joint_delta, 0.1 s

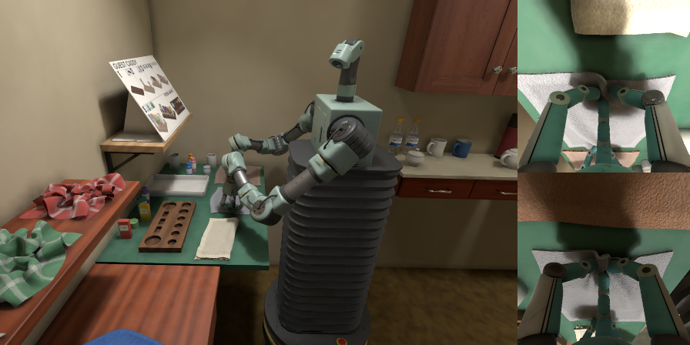R joints 30 36 -36 109 100 -130 -60, 433 -226 814, 0 12 -99, -87 49 6, 13, tips 0 -17 143, 11 7 142, -11 7 142. L joints 42 4 -57 93 90 -132 -36, 436 -44 815, 1 -12 -99, 86 51 -5, 15, tips 0 19 144, 13 -8 143, -12 -7 142. Torso joints 410. Base. Camera 350 1054 1511, -2 -90 -43, -100 0 4

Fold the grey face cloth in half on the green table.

R496502502501500502498487t500509497i491494496m508495496 L495503500502498503498485t500490496i489507495m510506495 B500500500
